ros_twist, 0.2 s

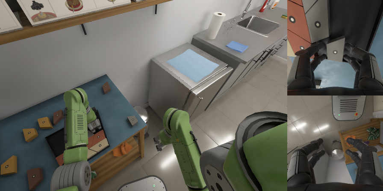R 273 -190 66, 0 0 -100, 0 100 0, 60, tips 18 -38 146, 18 38 147, -18 38 147, -18 -38 147. L 502 167 29, -3 -2 -100, 94 33 -4, 48, tips 19 32 146, 18 -32 146, -18 -32 146, -18 32 146. Base. Camera 103 -21 727, 60 -17 -79, -28 -96 0

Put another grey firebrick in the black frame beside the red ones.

right_twist: {linear: {x: 0.003, y: 0.000, z: -0.001}, angular: {x: 0.00, y: 0.00, z: 0.00}}
right_gripper: {position: 0.060}
right_thumb: {thumb_x: 0.000, thumb_y: 0.000, thumb_z: 0.000}
right_index: {index_x: 0.000, index_y: 0.000, index_z: 0.000}
right_middle: {middle_x: 0.000, middle_y: 0.000, middle_z: 0.000}
right_ring: {ring_x: 0.000, ring_y: 0.000, ring_z: 0.000}
left_twist: {linear: {x: 0.003, y: -0.002, z: 0.021}, angular: {x: -0.17, y: 0.70, z: 0.04}}
left_gripper: {position: 0.050}
left_thumb: {thumb_x: 0.000, thumb_y: 0.000, thumb_z: 0.000}
left_index: {index_x: 0.000, index_y: 0.000, index_z: 0.000}
left_middle: {middle_x: 0.000, middle_y: 0.000, middle_z: 0.000}
left_ring: {ring_x: 0.000, ring_y: 0.000, ring_z: 0.000}
cmd_vel: {linear: {x: 0.000, y: 0.000}, angular: {z: 0.00}}
